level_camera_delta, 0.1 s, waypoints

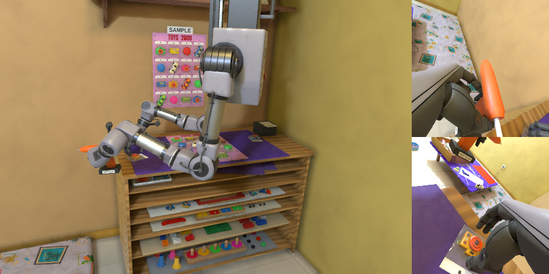R -336 579 1416, 0 100 0, -73 0 -69, 54, tips 15 13 125, 24 81 125, 5 81 125, -11 40 66, -27 38 60. L -396 482 1131, 4 46 88, 92 -35 14, 29, tips 15 -16 125, 23 -74 126, 5 -45 63, -12 -43 55, -28 -40 50. Base. Camera 1357, 1 32 95, 100 -4 0

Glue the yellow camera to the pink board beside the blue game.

R500518500500500500492t500503500i500497500m500497500r500500500l500501499 L500499500500500499485t503486498i498516496m500500500r500500500l500500500
